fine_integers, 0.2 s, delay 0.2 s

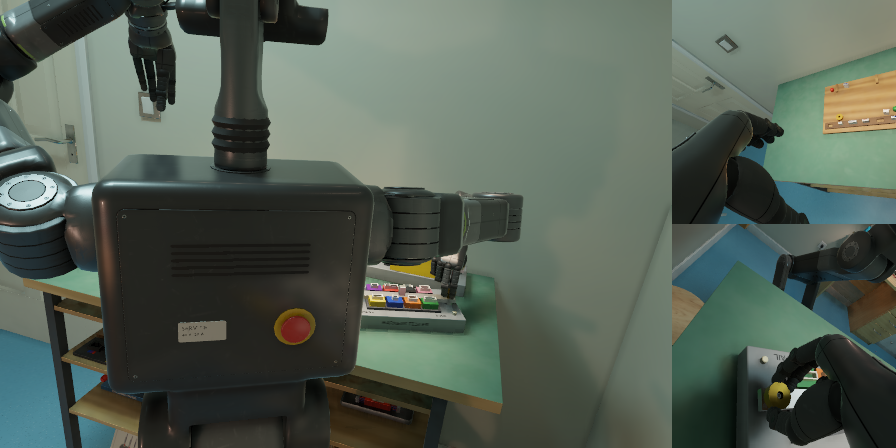R 384 -542 77, -1 0 -100, -77 63 0, 22, tips 15 29 124, 25 65 125, 7 65 124, -10 40 63, -21 39 57. L 386 123 500, 0 0 -100, -100 0 0, 96, tips 15 12 123, 21 -106 124, 4 -106 125, -13 -107 122, -28 -104 102. Base. Camera -529 19 598, 91 -24 -34, -23 -97 9
38419,-54202,7678,13434,-28334,-11,2160,1468,2878,12395,2456,6538,12541,667,6539,12444,-974,3998,6290,-2081,3922,5695,38650,12332,49984,22190,-22208,-57,9600,1507,1200,12308,2108,-10566,12423,400,-10620,12530,-1253,-10689,12155,-2814,-10438,10222,0,0,0

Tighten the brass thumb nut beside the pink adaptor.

38395,-54229,7706,5013,-30981,7,678,1733,5011,11703,2228,5304,12157,553,5693,12147,-973,4003,5927,-2084,3997,5337,38611,12351,49993,22191,-22206,-46,9600,1507,1200,12308,2108,-10566,12423,400,-10620,12530,-1253,-10688,12155,-2814,-10438,10222,1,0,0
